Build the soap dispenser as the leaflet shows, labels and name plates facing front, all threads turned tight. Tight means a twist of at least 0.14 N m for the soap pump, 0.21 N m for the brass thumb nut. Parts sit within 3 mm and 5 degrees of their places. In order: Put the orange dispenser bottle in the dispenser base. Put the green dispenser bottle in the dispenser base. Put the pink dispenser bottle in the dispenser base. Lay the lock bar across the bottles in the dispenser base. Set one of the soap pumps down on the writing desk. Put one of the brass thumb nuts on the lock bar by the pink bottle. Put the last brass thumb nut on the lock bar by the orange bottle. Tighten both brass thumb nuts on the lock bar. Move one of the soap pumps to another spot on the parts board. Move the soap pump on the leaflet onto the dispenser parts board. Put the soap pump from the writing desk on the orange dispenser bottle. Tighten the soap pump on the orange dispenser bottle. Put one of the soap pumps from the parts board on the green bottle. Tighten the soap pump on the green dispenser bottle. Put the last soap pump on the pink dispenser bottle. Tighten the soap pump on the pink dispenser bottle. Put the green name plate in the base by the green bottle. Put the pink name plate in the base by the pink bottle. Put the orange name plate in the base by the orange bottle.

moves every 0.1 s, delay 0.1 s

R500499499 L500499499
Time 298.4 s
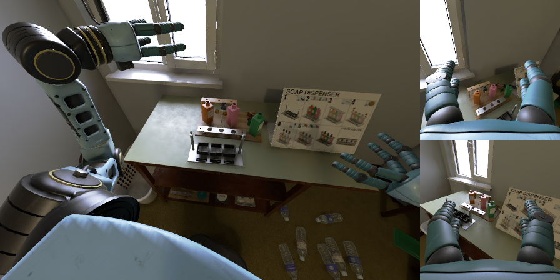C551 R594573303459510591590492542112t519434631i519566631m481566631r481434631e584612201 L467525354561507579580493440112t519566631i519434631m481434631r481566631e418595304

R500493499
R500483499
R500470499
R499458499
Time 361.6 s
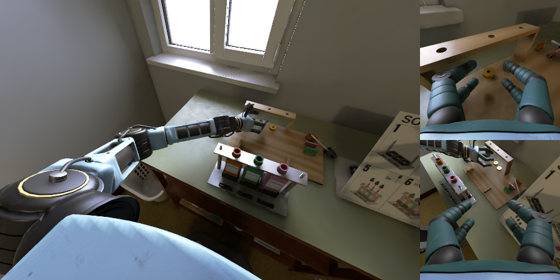C551 R605563277464564568588500547059t519462631i519538631m481538631r481462631e610588195 L553612375582531549551500414043t519530631i519470631m481471631r481530631e438587318

L499501500501499499500
hold
hold
hold
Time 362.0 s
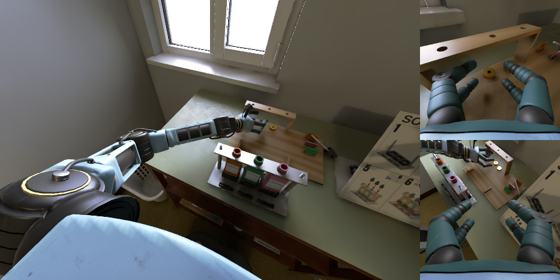C551 R605563277464564568588500547059t519462631i519538631m481538631r481462631e610588195 L554612375582529550552500415043t519530631i519470631m481471631r481530631e439589317

L505502503
L511504507
L515506509e522503499
L515505510e523504498
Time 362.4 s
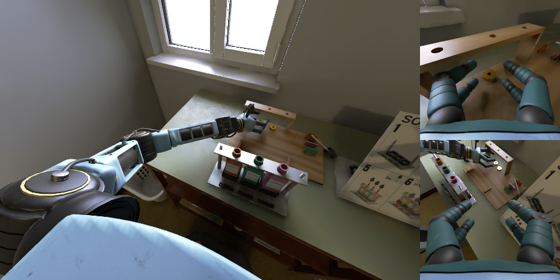C551 R605563277464564568588500547059t519462631i519538631m481538631r481462631e610588195 L556614377582529550552500415043t519530631i519470631m481471631r481530631e442590317

L513505508e520504497
L509503506e516502499
L505501503
hold
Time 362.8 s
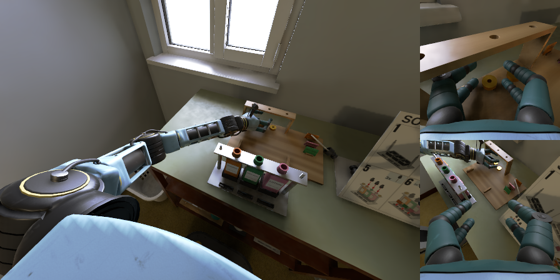C551 R605563277464564568588500547059t519462631i519538631m481538631r481462631e610588195 L561615380582529550552500415043t519530631i519470631m481471631r481530631e448591316

hold
hold
Lt500494500i500505500m500505500r500495500
Lt500490500r500490500
Lt500495500i500505500m500505500
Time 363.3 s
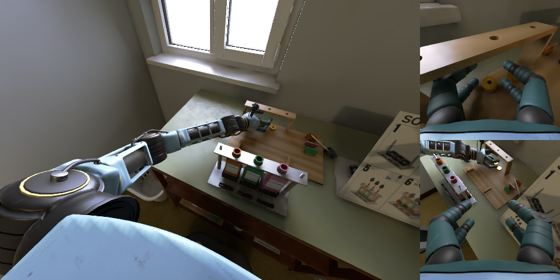C551 R605563277464564568588500547059t519462631i519538631m481538631r481462631e610588195 L561615380582529550552500415039t519527631i519472631m481472631r481528631e449591316

Lt500496500i500505500m500505500r500496500
Lt500497500i500505500m500505500r500497500
Lt500499500i500501500m500501500r500499500
Lt500497499i500505498m500506498r500494498
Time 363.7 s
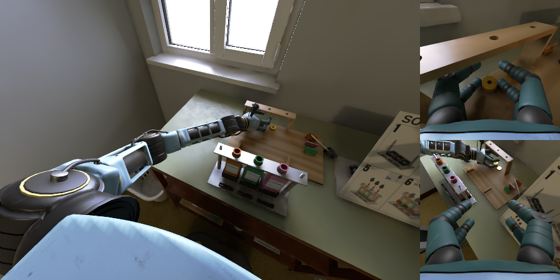C551 R605563277464564568588500547059t519462631i519538631m481538631r481462631e610588195 L561615380582529550552500415026t519521631i519478631m481477631r481521631e449591316

Lt500494498i500510497m500511497r500489497
Lt500493498i500511496m500513496r500487496
hold
Lt500504502i500495502m500501500r500501501
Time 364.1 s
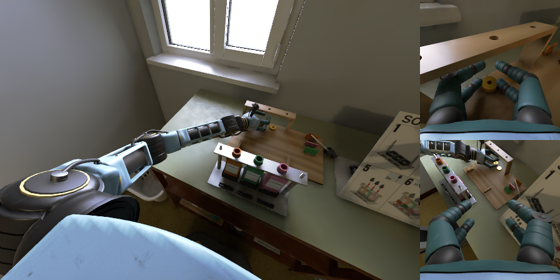C551 R605563277464564568588500547059t519462631i519538631m481538631r481462631e610588195 L561615380582529550552500415012t519515629i519487628m481479631r481519630e449591316

Lm500502500
Li500493503
Lm500503500
hold
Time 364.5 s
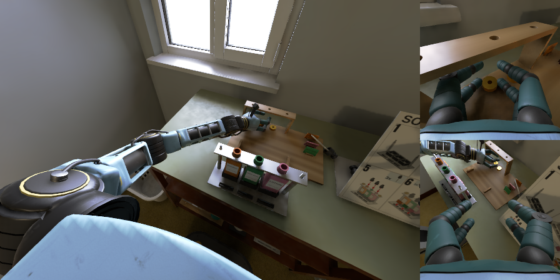C551 R605563277464564568588500547059t519462631i519538631m481538631r481462631e610588195 L561615380582529550552500415022t519519631i519481630m481478631r481521631e449591316

Lm500504500r500498500
L498499499
L491497495
L482494489m500504499r500497500e481510493
